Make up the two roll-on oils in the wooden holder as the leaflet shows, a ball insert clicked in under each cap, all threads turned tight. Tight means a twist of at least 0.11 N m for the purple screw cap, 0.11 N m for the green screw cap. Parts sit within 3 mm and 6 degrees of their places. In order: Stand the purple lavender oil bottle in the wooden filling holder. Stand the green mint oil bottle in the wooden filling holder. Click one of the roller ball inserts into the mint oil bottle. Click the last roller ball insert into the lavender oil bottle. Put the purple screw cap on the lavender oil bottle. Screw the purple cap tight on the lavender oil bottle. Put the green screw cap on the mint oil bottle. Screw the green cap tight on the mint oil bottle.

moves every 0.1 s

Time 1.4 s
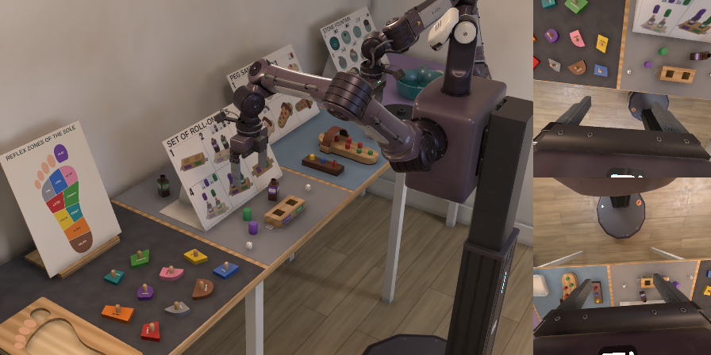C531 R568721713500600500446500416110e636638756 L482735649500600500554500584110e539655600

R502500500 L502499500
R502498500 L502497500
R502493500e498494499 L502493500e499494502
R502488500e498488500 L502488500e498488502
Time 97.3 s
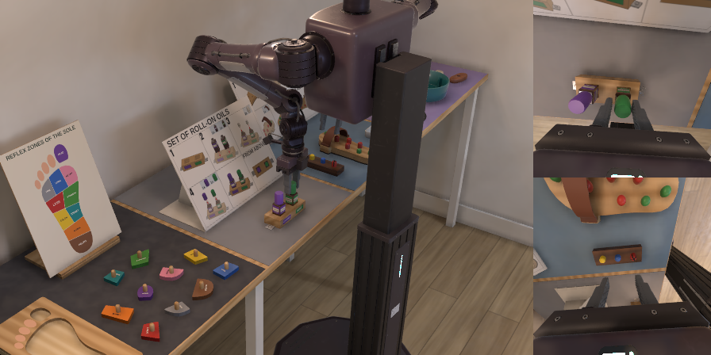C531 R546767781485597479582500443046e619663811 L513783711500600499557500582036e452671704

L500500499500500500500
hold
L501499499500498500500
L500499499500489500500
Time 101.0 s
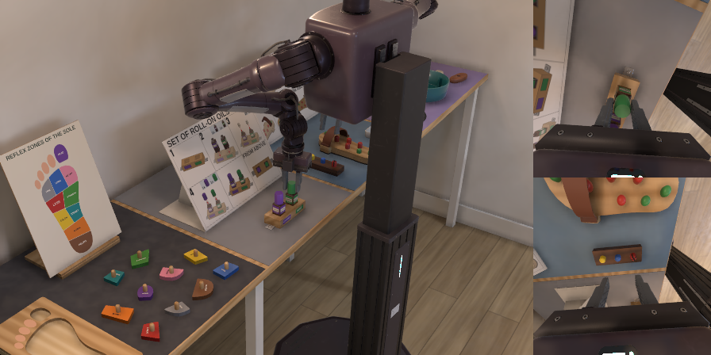C531 R546767781485597479582500443046e619663811 L513783711500600500593500463030e448694681

L501500498500500500495
hold
L500500498500500500495
hold
L500500499500500500495
L500500499500502500500
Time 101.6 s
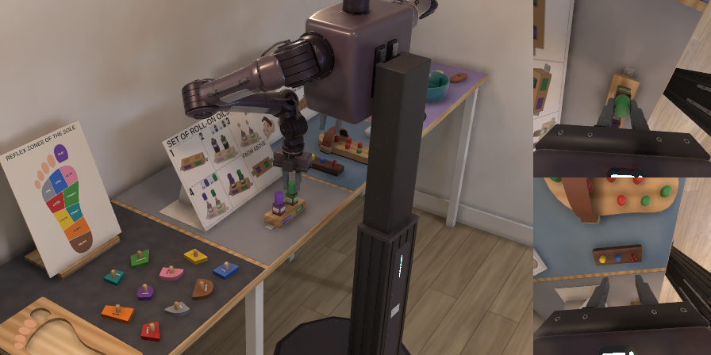C531 R546767781485597479582500443046e619663811 L513783711500600500593500463026e448694681

L500500499500511500500
L500501499500522500500
L500501499500536500500e499490510
L500501499500548500500
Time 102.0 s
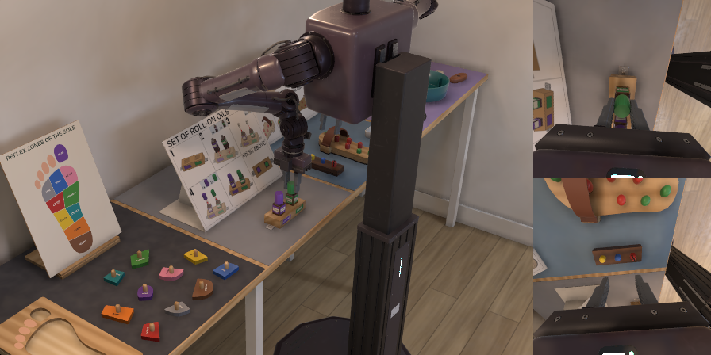C531 R546767781485597479582500443046e619663811 L513783711499600500575500434026e448692684

L500501499500553500500
L501501498500554500500e499485514
L501501498500554500500
L501501498500554500500
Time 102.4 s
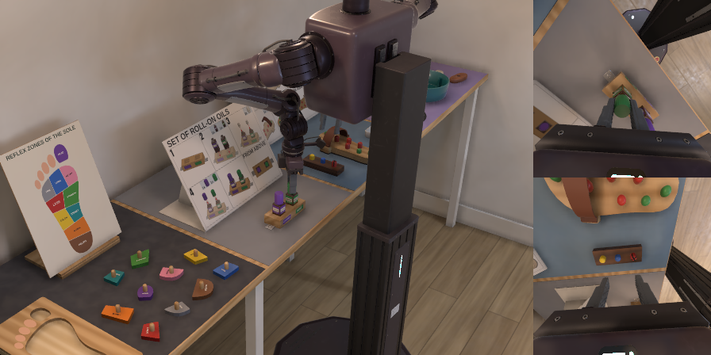C531 R546767781485597479582500443046e619663811 L513783711499600500504500400026e448685690

L500501498500554500500
L500501498500554500500e502483515
L500501498500554500500
L500501497500554500500
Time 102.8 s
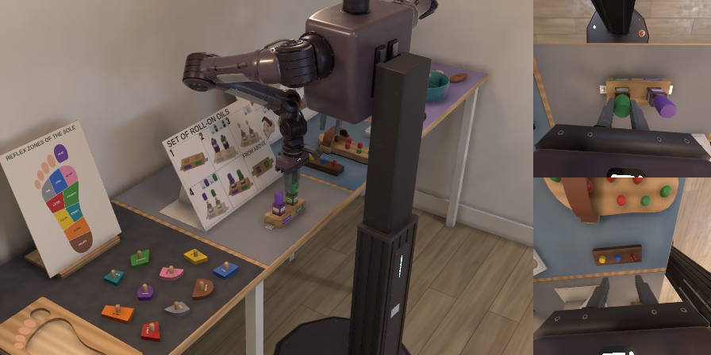C531 R546767781485597479582500443046e619664811 L513783711500600501437501423026e448678696

L500501497500554500500e503491508
L500501497500554500500e503496504
L500501497499554500500e500499501
L500501497499554500500e500502499
